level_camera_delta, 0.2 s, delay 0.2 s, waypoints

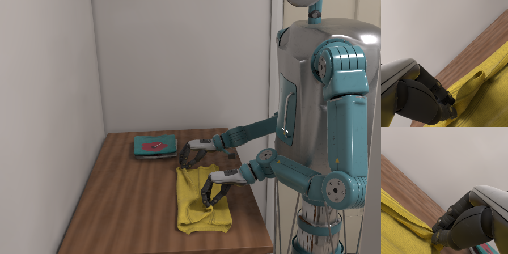R -44 653 1497, -58 82 -2, -82 -58 -3, 0, tips 15 40 125, 22 50 126, 7 50 125. L 35 644 1195, -45 89 -2, 89 45 4, 0, tips 14 -38 125, 21 -50 126, 5 -49 125. Base. Camera 683, -1 32 95, 100 3 0

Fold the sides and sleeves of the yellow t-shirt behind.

R494496498500500499500t503532485i496480490m498490494 L490494500500500499500t505467485i498521490m500509495 B500500500
